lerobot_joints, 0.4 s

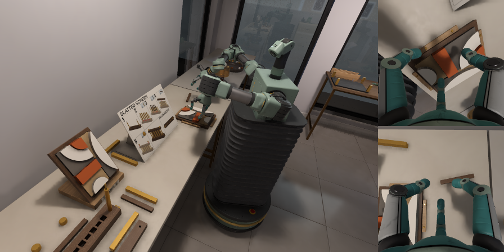R joints 118 70 -122 140 -157 95 5, 457 -360 170, 60 -20 -77, -65 -69 -32, 52, tips 0 -34 147, 29 17 146, -30 17 147. L joints 104 4 -107 114 103 -83 -63, 419 -68 103, 26 -9 -96, 91 -31 27, 88, tips 0 53 147, 45 -26 147, -45 -26 146. Torso joints 323. Base. Camera 494 1145 827, -2 -82 -57, -99 -5 11
{"right_j1.pos": 118.4, "right_j2.pos": 70.1, "right_j3.pos": -122.0, "right_j4.pos": 140.4, "right_j5.pos": -156.8, "right_j6.pos": 95.2, "right_j7.pos": 5.1, "right_grip.pos": 36, "right_thumb_x.pos": 0.0, "right_thumb_y.pos": -34.0, "right_thumb_z.pos": 146.8, "right_index_x.pos": 29.0, "right_index_y.pos": 16.7, "right_index_z.pos": 146.5, "right_middle_x.pos": -29.5, "right_middle_y.pos": 16.8, "right_middle_z.pos": 146.8, "left_j1.pos": 103.7, "left_j2.pos": 4.2, "left_j3.pos": -107.5, "left_j4.pos": 113.8, "left_j5.pos": 103.0, "left_j6.pos": -82.6, "left_j7.pos": -62.6, "left_grip.pos": 62, "left_thumb_x.pos": 0.0, "left_thumb_y.pos": 53.0, "left_thumb_z.pos": 146.6, "left_index_x.pos": 44.5, "left_index_y.pos": -25.6, "left_index_z.pos": 146.6, "left_middle_x.pos": -45.0, "left_middle_y.pos": -25.7, "left_middle_z.pos": 146.4, "t1.pos": 323.1, "forward.pos": 0.0, "left.pos": 0.0, "turn_left.pos": 0.0}

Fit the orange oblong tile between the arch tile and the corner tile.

{"right_j1.pos": 118.3, "right_j2.pos": 70.3, "right_j3.pos": -122.0, "right_j4.pos": 140.3, "right_j5.pos": -156.8, "right_j6.pos": 95.1, "right_j7.pos": 5.0, "right_grip.pos": 36, "right_thumb_x.pos": 0.0, "right_thumb_y.pos": -34.1, "right_thumb_z.pos": 146.7, "right_index_x.pos": 28.5, "right_index_y.pos": 17.0, "right_index_z.pos": 146.4, "right_middle_x.pos": -29.4, "right_middle_y.pos": 16.6, "right_middle_z.pos": 146.8, "left_j1.pos": 102.7, "left_j2.pos": 21.2, "left_j3.pos": -112.6, "left_j4.pos": 133.6, "left_j5.pos": 76.2, "left_j6.pos": -86.5, "left_j7.pos": -50.5, "left_grip.pos": 64, "left_thumb_x.pos": 0.0, "left_thumb_y.pos": 53.9, "left_thumb_z.pos": 147.0, "left_index_x.pos": 45.7, "left_index_y.pos": -26.2, "left_index_z.pos": 146.5, "left_middle_x.pos": -46.4, "left_middle_y.pos": -26.6, "left_middle_z.pos": 146.3, "t1.pos": 323.0, "forward.pos": 0.0, "left.pos": 0.1, "turn_left.pos": 0.0}
